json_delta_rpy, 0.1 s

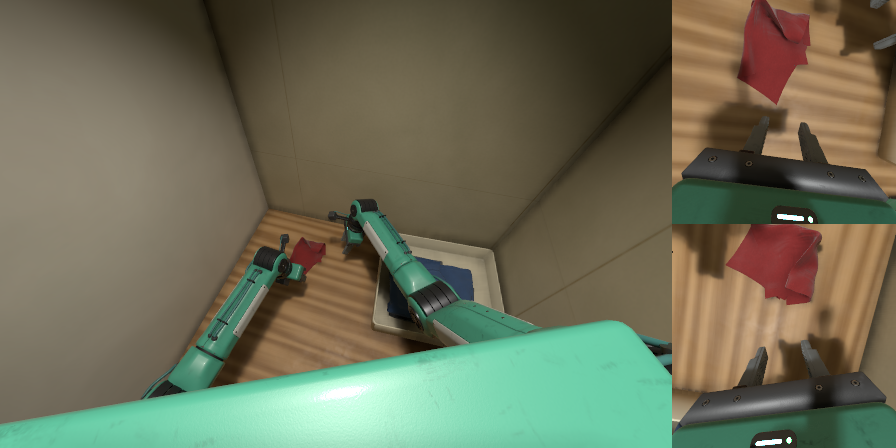R 656 -126 89, 2 28 -96, 100 -7 0, 50. L 549 64 94, 21 -25 -95, -44 -89 13, 44. Base. Head -9 52. Camera 130 -11 905, 61 -9 -79, -15 -99 0

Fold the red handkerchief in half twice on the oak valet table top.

{"right": {"position": {"x": 0.0, "y": -0.3, "z": -0.1}}, "left": {"position": {"x": 2.8, "y": -1.0, "z": -0.7}, "rotation": {"roll": 1.0, "pitch": 0.8, "yaw": 3.5}}}
